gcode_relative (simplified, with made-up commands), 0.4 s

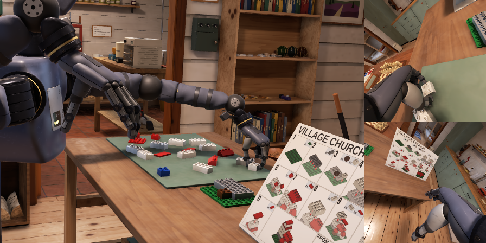R 331 -500 1109, 0 0 -100, 100 0 0, 96, tips 15 -12 123, 21 106 124, 4 106 125, -13 107 122, -28 104 102. L 723 338 828, 0 0 -100, -83 55 0, 20, tips 15 -21 124, 15 -70 126, 6 -43 74, -10 -41 66, -22 -39 60. Base. Camera 485 -1348 1295, -1 98 -19, 100 2 5

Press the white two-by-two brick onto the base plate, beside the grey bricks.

T2 G91 G1 X0.0 Y-0.8 Z5.5 A0.0 B0.0 C0.0 S0.2
T2 M100 (thumb) 2.1 -21.9 -6.3
T2 M100 (index) 3.6 22.2 -7.6
T2 M100 (middle) 0.6 0.1 -2.2
T2 M100 (ring) 0.0 0.0 -2.2
T2 M100 (little) 0.3 0.0 -1.5
